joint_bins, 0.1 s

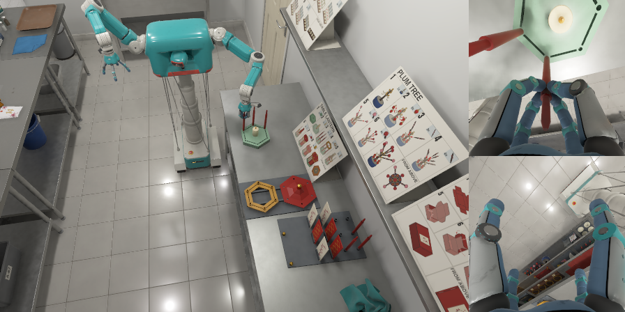R joints 12 144 0 118 -36 78 109, 293 -385 1284, 0 0 -100, 0 100 0, 126, tips 0 -73 123, 72 0 123, 0 72 123, -72 0 123. L joints 64 56 -57 75 -98 91 60, 540 357 1034, -1 -2 -100, 87 50 -2, 8, tips 0 10 122, 11 0 122, 0 -11 122, -10 0 123. Torso joints 561. Base. Camera 1861 83 2451, -58 9 -81, 16 99 0

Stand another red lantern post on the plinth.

128 128 128 128 128 128 128 255 128 128 128 128 128 128 128 128 128 128 128 128 127 128 129 127 129 127 127 0 128 128 128 128 128 128 128 128 128 128 128 128 128 128 128 128
